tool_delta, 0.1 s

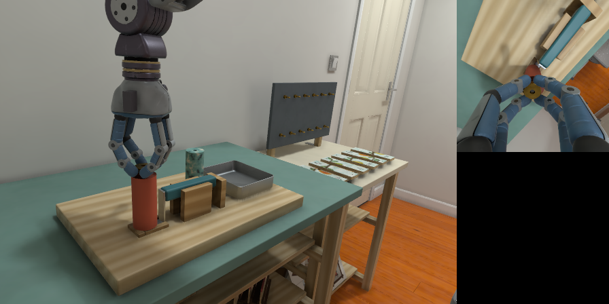R -138 191 511, 0 100 -1, 99 0 -17, 3, tips 19 -10 146, 18 9 146, -18 9 146, -18 -10 146. Base. Camera 347, 2 29 96, 100 -6 0

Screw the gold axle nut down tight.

R500500500500500487501t500499500i500501500m500500500r500501499 B500500500
